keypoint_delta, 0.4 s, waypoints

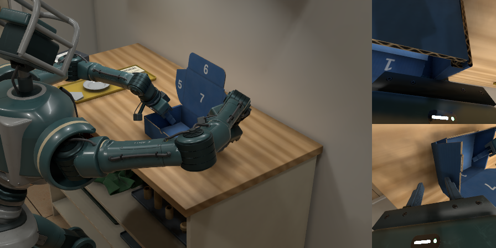R 89 868 1419, -24 85 46, -50 -52 69, 52. L -57 941 1677, 46 83 32, -56 0 83, 9. Base. Camera 964, 0 50 87, 100 0 0

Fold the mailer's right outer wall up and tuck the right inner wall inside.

R458479545569505462548534485 L498509500504500497499500504 B500500500
